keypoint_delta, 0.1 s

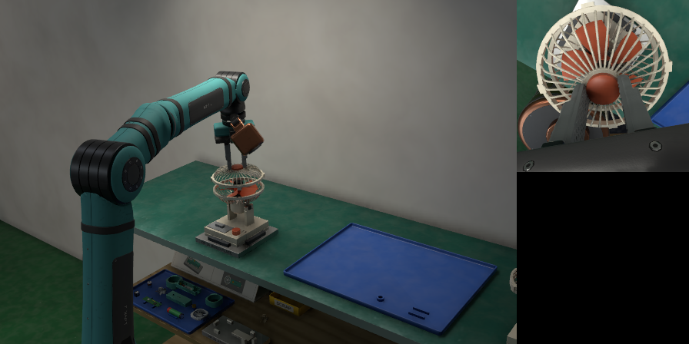R -93 633 1620, 0 100 0, 99 -1 13, 31. Camera 863, -2 38 93, 100 5 0

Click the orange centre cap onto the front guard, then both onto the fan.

R500518501510500501490500498
